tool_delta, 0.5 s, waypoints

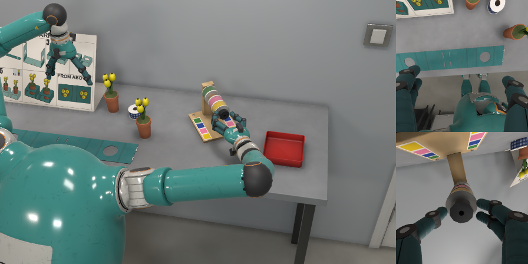R 69 1148 1378, -34 0 94, -92 -17 -34, 46, tips 0 -32 146, 12 31 147, -12 31 146. L -457 983 1398, 0 100 0, 95 0 -32, 126, tips 0 75 145, 12 -74 147, -12 -74 147. Base. Camera 1272, -1 66 75, 100 2 0

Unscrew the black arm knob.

R500499500500500618501t500499500i500500500m500500500 L500500500 B500500500
